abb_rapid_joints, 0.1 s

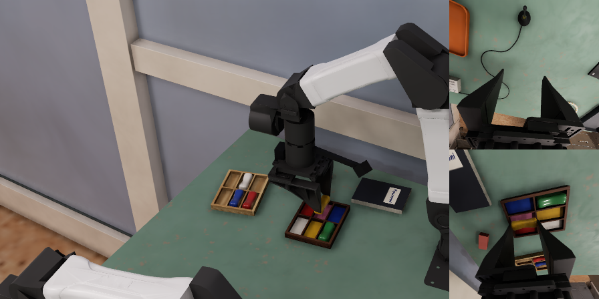R joints -1 11 111 58 90 -2, 325 -306 42, 0 0 -100, -2 100 0, 48. L joints 0 28 72 83 90 2, 398 296 114, -5 0 -100, -3 100 0, 75. Camera -78 725 1002, 41 -69 -60, -89 -45 -9
T_ROB_R: MoveAbsJ [-1.0,10.9,110.8,58.4,90.0,-2.0], vmax, fine, tool0;
T_ROB_R: g_MoveTo 48.5;
T_ROB_L: MoveAbsJ [0.3,27.8,72.2,83.0,89.8,1.8], vmax, fine, tool0;
T_ROB_L: g_MoveTo 75.0;

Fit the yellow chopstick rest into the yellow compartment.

T_ROB_R: MoveAbsJ [1.9,10.1,109.4,60.1,90.1,0.8], vmax, fine, tool0;
T_ROB_R: g_MoveTo 44.8;
